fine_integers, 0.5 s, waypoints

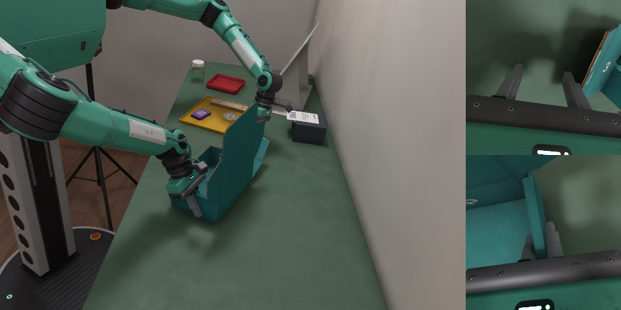R 590 53 24, 46 10 -88, 8 -99 -7, 10. L 530 450 52, 3 -32 -95, 8 -94 32, 60. Base. Camera 1031 -611 731, -40 74 -54, 84 53 11
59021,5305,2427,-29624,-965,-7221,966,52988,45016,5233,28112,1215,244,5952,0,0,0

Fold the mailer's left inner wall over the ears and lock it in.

59016,5483,2327,-30232,-1351,-7589,50,53611,38619,12822,30910,1315,53,5979,-20,3,-2
